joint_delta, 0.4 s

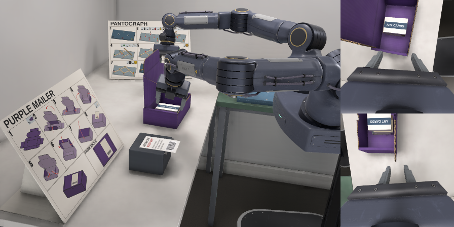R joints 47 74 71 52 -63 83 -82, 607 -354 119, 5 39 -92, 99 -12 0, 36. L joints 19 80 61 81 -75 53 -44, 560 -46 107, 11 -47 -88, -98 12 -18, 81. Torso joints 527. Base. Camera 495 1274 677, 4 -91 -42, -100 -7 4

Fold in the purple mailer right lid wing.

R457508487434495514480464 L484558522368601593396510 B500500500
